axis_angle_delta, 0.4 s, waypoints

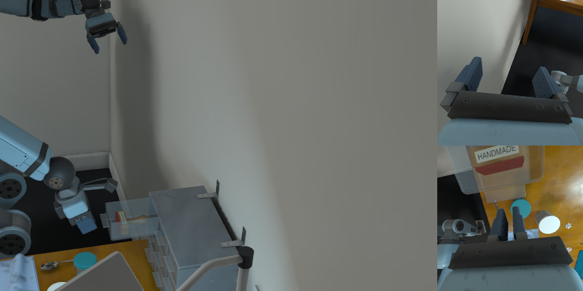R 381 -759 171, 36 0 -93, 1 -100 0, 13. L 574 24 325, 30 -75 -59, -95 -23 -19, 94. Camera 226 -2041 1175, 30 81 -51, 95 -31 8

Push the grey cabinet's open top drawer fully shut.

right position: 1.5 0.0 0.1
left position: 0.0 0.0 0.0
